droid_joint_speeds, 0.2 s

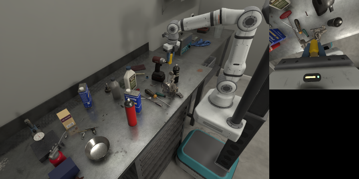R joints -16 -4 109 -2 72 -149, 435 104 316, 6 -1 -100, -25 -97 0, 25. Torso joints 526. Base. Camera -59 950 853, 56 -53 -64, -74 -67 -10

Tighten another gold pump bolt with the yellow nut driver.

[0.00, 0.01, 0.00, 0.00, 0.00, 0.00, 0.86, 0.000, 0.000, 0.000, 0.00]
